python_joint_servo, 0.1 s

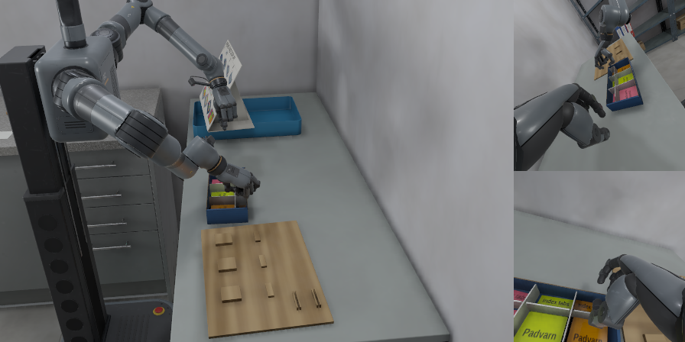R joints 66 67 -109 123 7 -51 137, 504 -115 82, 7 34 -94, 96 -28 -3, 17, tips 17 23 108, 26 69 109, 6 44 75, -13 40 66. L joints 86 96 -106 126 126 -27 -51, 464 232 172, 4 -8 -100, -38 92 -8, 10, tips 17 -28 124, 25 -65 125, 6 -44 75, -13 -40 67. Torso joints 769. Base. Camera 454 -1511 909, 6 88 -47, 100 -9 -3
right.servo_j([1.154, 1.170, -1.896, 2.141, 0.115, -0.891, 2.395])
right.gripper.move(0.017)
right.move_thumb(0.017, 0.023, 0.108)
right.move_index(0.026, 0.069, 0.109)
right.move_middle(0.006, 0.044, 0.075)
right.move_ring(-0.013, 0.040, 0.066)
left.servo_j([1.507, 1.681, -1.858, 2.196, 2.201, -0.471, -0.891])
left.gripper.move(0.010)
left.move_thumb(0.017, -0.028, 0.124)
left.move_index(0.025, -0.065, 0.125)
left.move_middle(0.006, -0.044, 0.075)
left.move_ring(-0.013, -0.040, 0.067)
torso.move(0.769)
base.move(0.000, 0.000, 0.000)

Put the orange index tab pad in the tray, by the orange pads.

right.servo_j([1.196, 1.215, -1.880, 2.204, 0.181, -0.907, 2.351])
left.servo_j([1.508, 1.680, -1.859, 2.195, 2.201, -0.471, -0.890])
left.move_index(0.025, -0.064, 0.125)
left.move_middle(0.006, -0.044, 0.076)
left.move_ring(-0.013, -0.041, 0.067)
